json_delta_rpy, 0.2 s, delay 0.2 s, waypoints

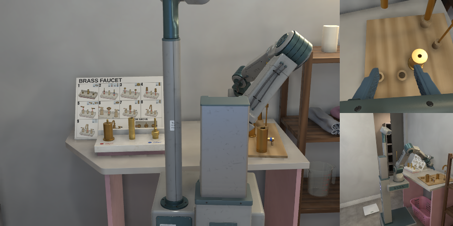R 545 -98 154, 61 -1 -79, -2 -100 -1, 59. Base. Camera -1300 52 706, 95 8 -29, 8 -100 -2

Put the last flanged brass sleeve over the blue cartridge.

{"arm": {"position": {"x": 12.3, "y": -43.8, "z": -18.8}, "rotation": {"roll": -0.2, "pitch": -3.5, "yaw": -3.5}}}
